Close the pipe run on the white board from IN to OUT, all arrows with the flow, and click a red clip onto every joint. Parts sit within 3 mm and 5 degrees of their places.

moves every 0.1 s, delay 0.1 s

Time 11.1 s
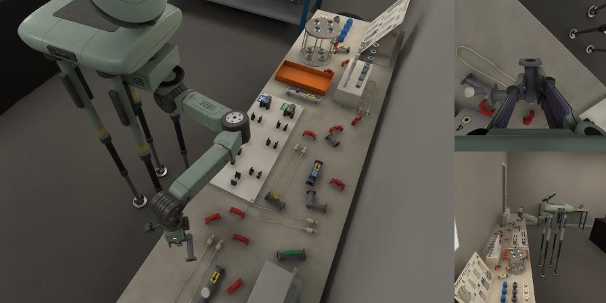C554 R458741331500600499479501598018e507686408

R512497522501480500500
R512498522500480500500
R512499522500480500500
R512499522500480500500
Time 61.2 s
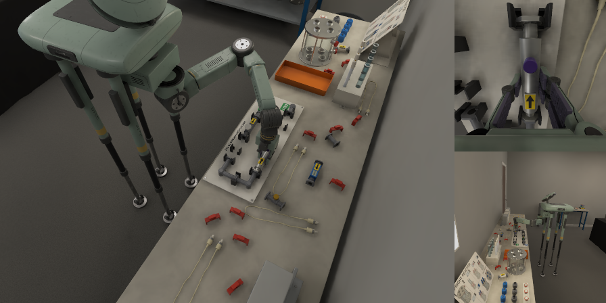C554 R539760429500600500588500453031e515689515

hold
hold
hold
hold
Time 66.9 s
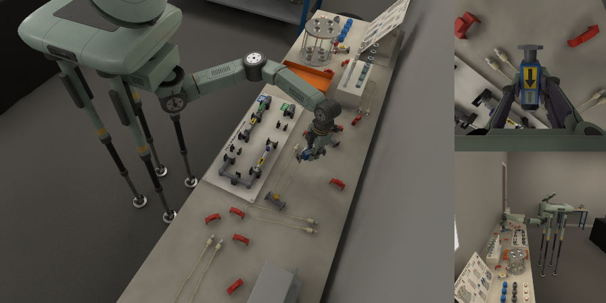C554 R585742422501600500529499404029e527688490

R491496512500519501500
R491498512501519500500
R492498512500520500500
R492497512500520500500
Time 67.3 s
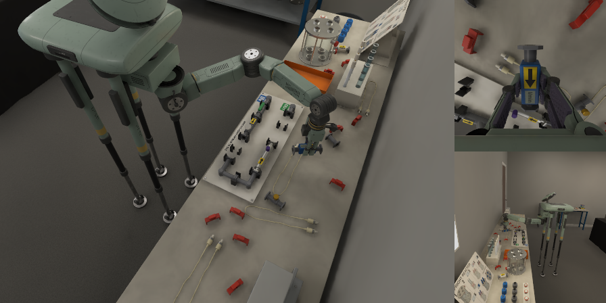C554 R582741426500600500502500400029e525687496

R492497513500520500500
R491498512500519500500
R491499512500520501500
R491499512500520501500
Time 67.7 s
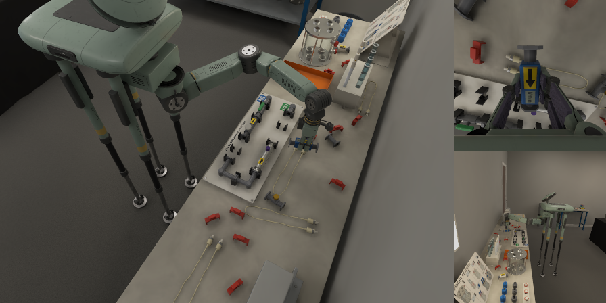C554 R578740431500600500473500404029e522687502

R492499512500519500500e495505513
R492499512500519500500
R491500513500520500500
R491499513500520500500
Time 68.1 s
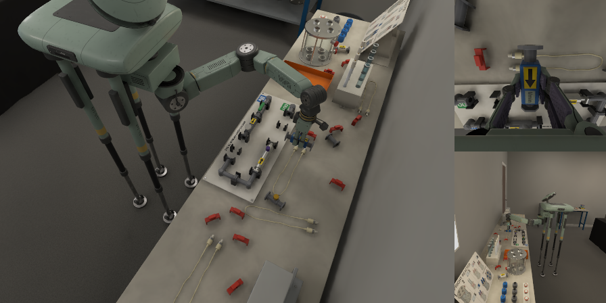C554 R575740436500600500448500415029e520689507

R491499512500520500500
R492500512501520501500
R492500512501520501500
R491500512500519500500
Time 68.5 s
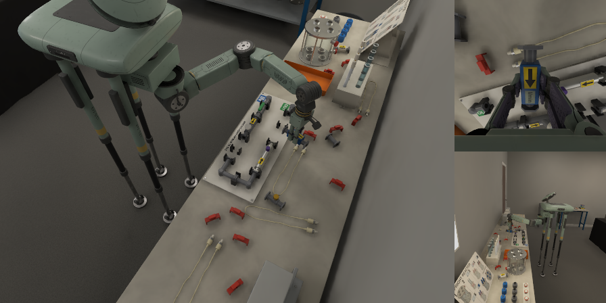C554 R571740442500600500425500433029e517690513

R491500512500519500500
R491500512500520500500
R492500512500520501500
R491501513500520501500
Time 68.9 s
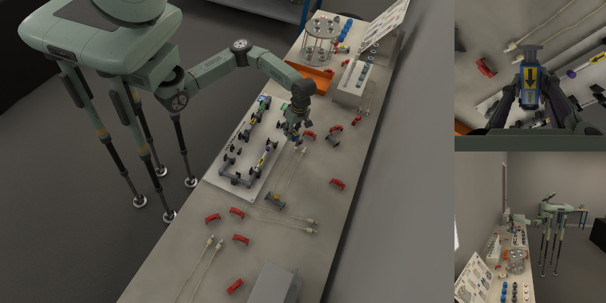C554 R567740446500600500410500457029e514691518

R491501513500520500500
R491501513500520500500
R492501512500520500500
R492502512500520500500
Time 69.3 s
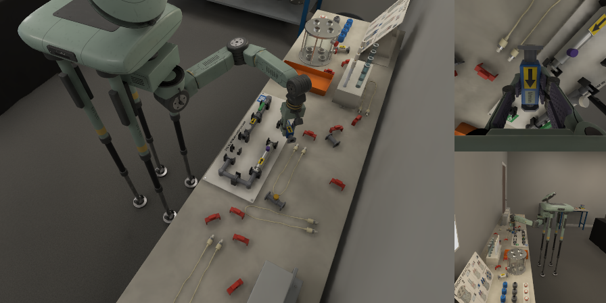C554 R564741452500600500401500483029e511692523

R491503512500520500500
R491503512500520500500
R492504512500520501500
R492505512500520501500
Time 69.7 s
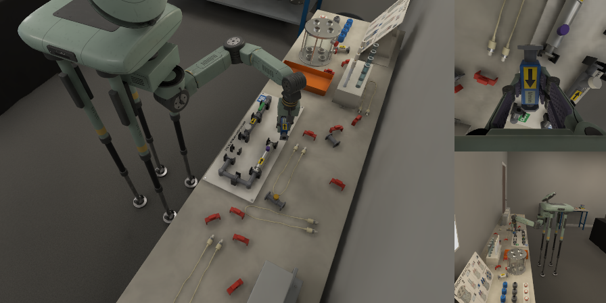C554 R560742457500600500401500512029e507694527

R492506511500519500500
R493508510500519500500
R495511508500517500500
R497513505500513500500
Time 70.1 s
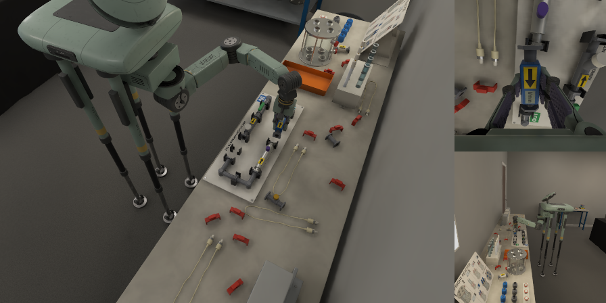C554 R557745461500600500408500539029e503697532

R498512503500507500500
R499509501500503500500
R500506500
R500503500
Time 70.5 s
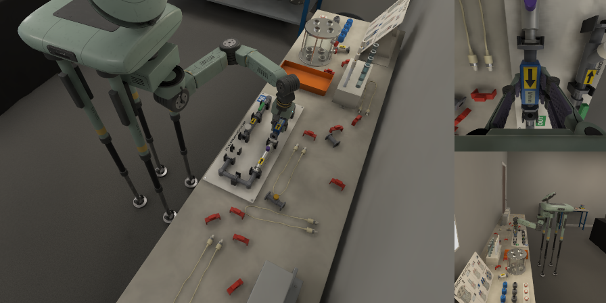C554 R557749462500600500412500547029e502700533

R500501500
hold
R500500500
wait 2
R499502500
R499504500501499500500
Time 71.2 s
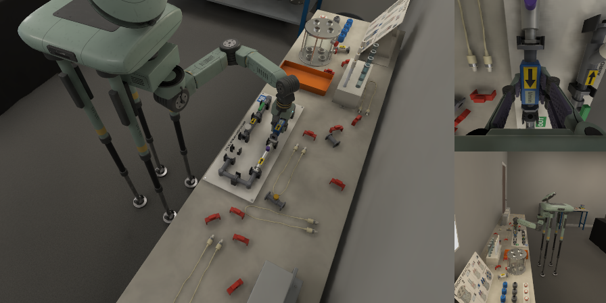C554 R557750462500600500412500547029e502701533

R499505500
R500505500e501506500
R500506500
R500506499
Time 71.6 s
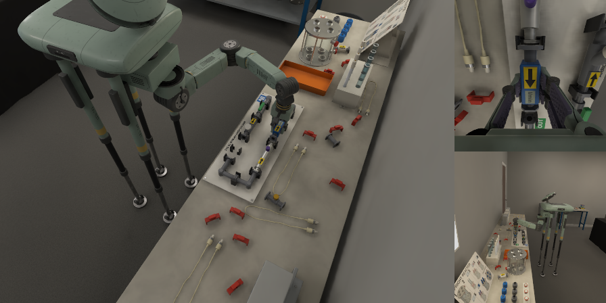C554 R556752462500600501412500547029e502702533

R500506499
R499505499
R499505499
R500505499
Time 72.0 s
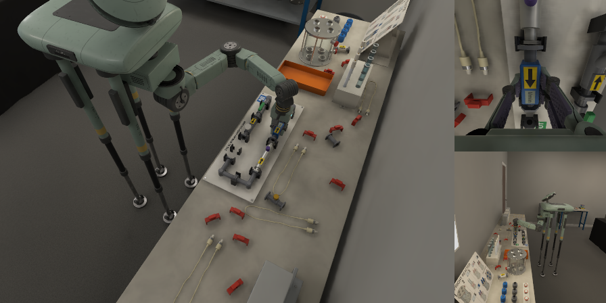C554 R556755462500600501412500547029e502704533

R500506500
R500506500
R500506500
R500505500
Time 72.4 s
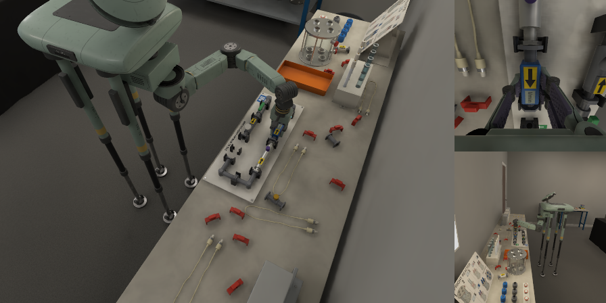C554 R556757461500600501411499547029e502705533

R500506500
R500506500
R500506500
R500504500
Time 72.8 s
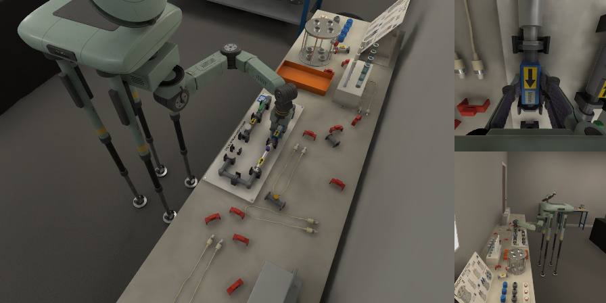C554 R556760461500600501412500547029e502706533

hold
hold
R500501500500500500515
hold
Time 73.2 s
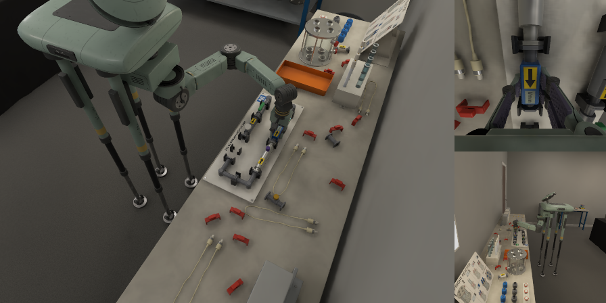C554 R556760461500600500412500547029e502706533

hold
hold
hold
hold
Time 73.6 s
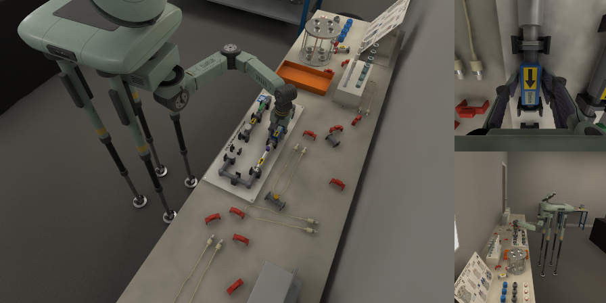C554 R556761461500600500412500547045e502707533

R500498500
R500488500
R501476500500500500504
R507464501
R517459501500501500500
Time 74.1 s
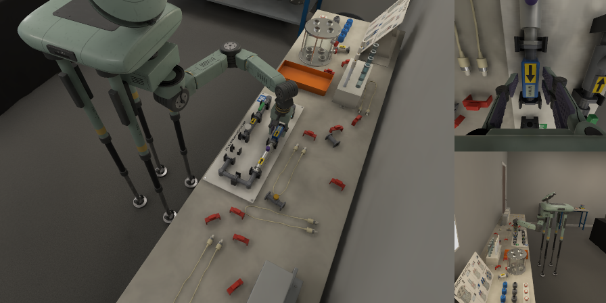C554 R557754461500600500412500547048e502704533

R532466501500502500500
R544478501500502500500
R551490502500502500500
R553497503
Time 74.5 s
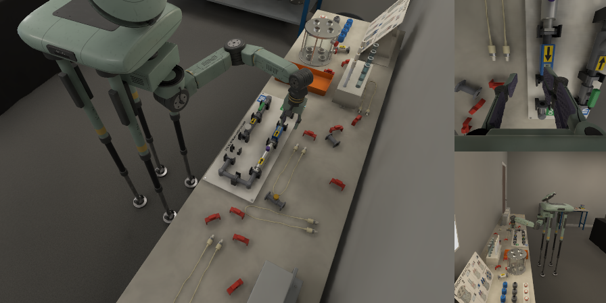C554 R570742462500600500413500549049e508697527

R553502503501502499500
R550506503
R539510502
R525513501500501499500
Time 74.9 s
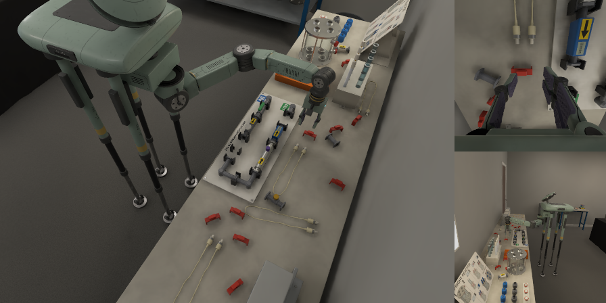C554 R591743463499600500414499550049e517695515

R512512501
R504509500
R500506500
hold
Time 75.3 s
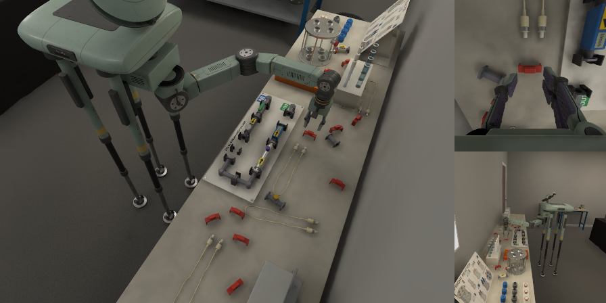C554 R595747463500600500414500551049e520697511

R500502501
hold
hold
hold
R500510499
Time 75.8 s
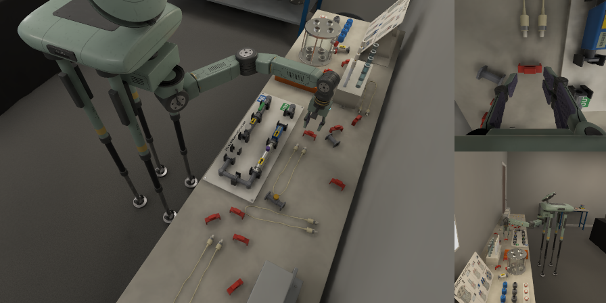C554 R595747463500600500414500551049e519698511

R500520499500499500500
R501524500
R501520501499499500460
R500513500499500500460
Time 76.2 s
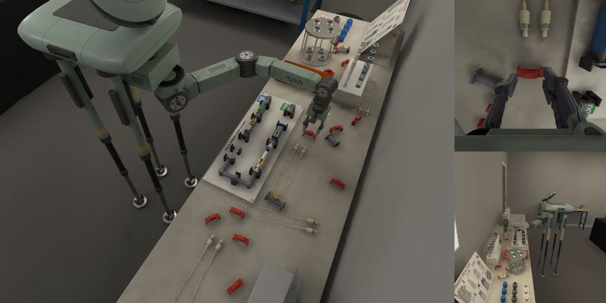C554 R596754463500600500414500550049e520701511

R499508500500500500460
R500503499500500500460
R500501500500500500463
hold
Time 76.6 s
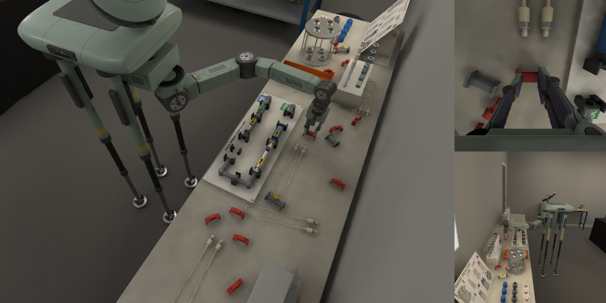C554 R595757463500600500413500550028e519703512

hold
hold
hold
R501487500
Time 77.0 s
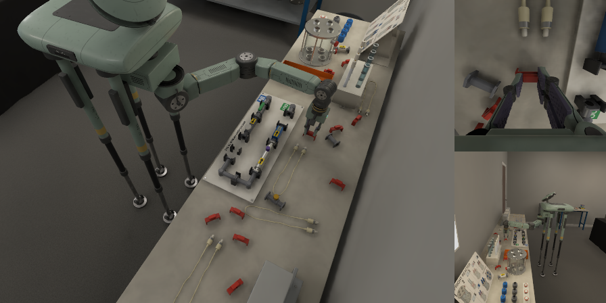C554 R595757463500600500414500550027e519703512

R499473500e501490498
R492459503
R483456507
R470459513500499500500
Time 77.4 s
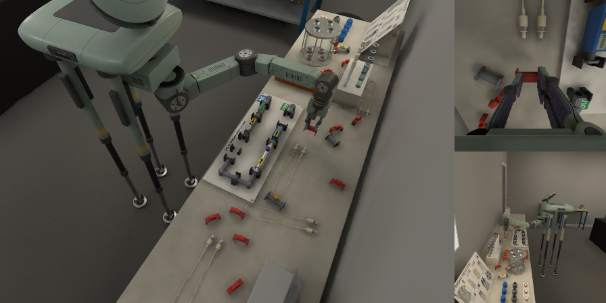C554 R594746464500600500414500550027e519699512

R458470517500499500500e472475534
R451483520e465478539
R446489521500499501500e462485539
R446496521e462498537
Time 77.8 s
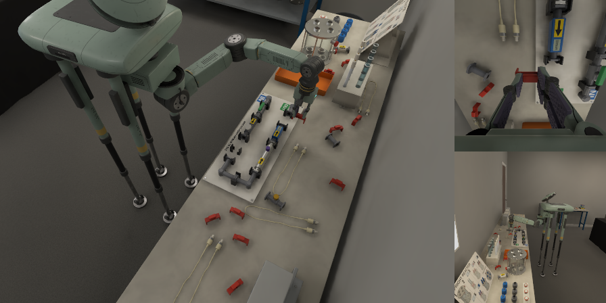C554 R576735471502600500413501550027e508689525

R446499522
R445501522500499501500
R445502522e452488529
R446506522500499502500e450487526
